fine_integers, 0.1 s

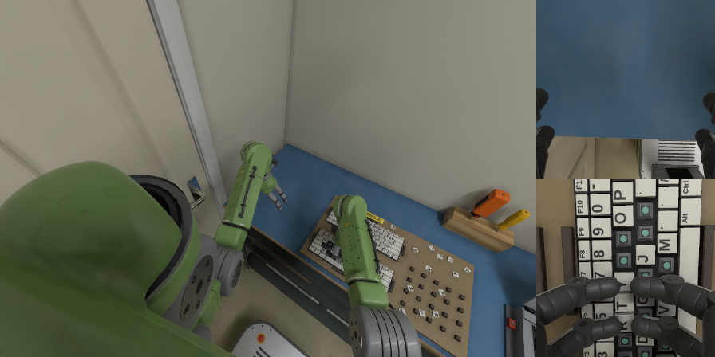R 508 -12 26, 0 -23 -97, -100 0 0, 7, tips 18 -11 130, 18 12 130, -18 12 131, -18 -12 131. L 489 333 134, 21 0 -98, 0 -100 0, 126, tips 18 74 147, 18 -74 147, -18 -74 147, -18 74 147. Base. Camera 97 47 791, 53 38 -75, 58 -81 0
50760,-1168,2623,21006,-20977,2412,698,1842,-1146,13021,1842,1152,13045,-1842,1165,13055,-1842,-1174,13053,48856,33255,13364,31241,11,3260,12610,1842,7400,14658,1842,-7404,14655,-1842,-7404,14655,-1842,7407,14654,0,0,0

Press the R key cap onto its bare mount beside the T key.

50777,-1141,2054,21003,-20978,2412,515,1842,-1246,13021,1842,1052,13044,-1842,1065,13055,-1842,-1074,13053,48863,33262,13354,31245,11,3257,12610,1842,7401,14657,1842,-7409,14653,-1842,-7409,14653,-1842,7409,14653,4,7,2
